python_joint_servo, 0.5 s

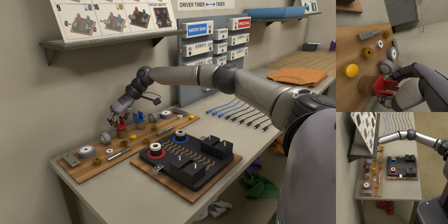R joints 99 51 75 54 -49 -53 -87, 657 -311 60, 40 -16 -90, 36 93 0, 26, tips 13 20 104, 20 58 105, 5 58 105, -8 35 48. Torso joints 702. Base. Camera 173 305 426, 38 -83 -40, -92 -40 -5
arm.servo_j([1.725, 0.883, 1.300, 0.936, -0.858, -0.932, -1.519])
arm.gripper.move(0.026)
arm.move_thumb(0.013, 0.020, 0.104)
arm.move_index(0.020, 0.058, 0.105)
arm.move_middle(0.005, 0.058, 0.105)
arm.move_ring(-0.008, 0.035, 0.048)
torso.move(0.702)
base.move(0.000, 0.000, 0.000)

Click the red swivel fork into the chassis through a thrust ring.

arm.servo_j([1.985, 1.193, 1.251, 1.563, -1.138, -0.923, -1.090])
arm.gripper.move(0.011)
arm.move_thumb(0.014, 0.039, 0.099)
arm.move_index(0.019, 0.048, 0.102)
arm.move_middle(0.005, 0.047, 0.101)
arm.move_ring(-0.008, 0.036, 0.046)
